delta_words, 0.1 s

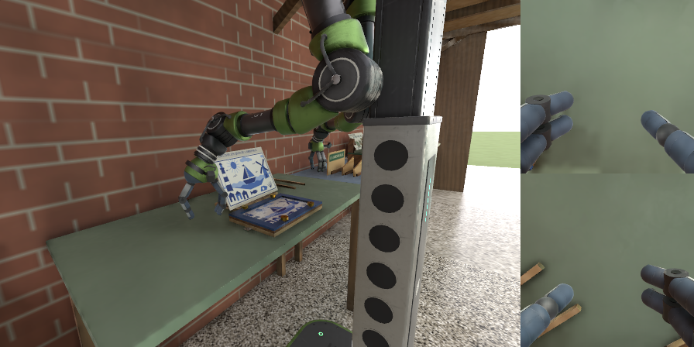R 290 235 1220, 1 100 -1, 32 -1 -95, 59, tips 0 -39 145, 12 38 147, -12 38 147. L -165 235 626, 0 100 0, -90 0 -44, 60, tips 0 39 145, 12 -38 147, -12 -38 147. Base. Camera 358, -1 21 98, 100 3 0

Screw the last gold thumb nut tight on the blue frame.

R left 1 up 1 near 1 open 1t500500500i500500500m500501500 L left 2 near 1 open 1t500500500i500500500m500499500 B500500500
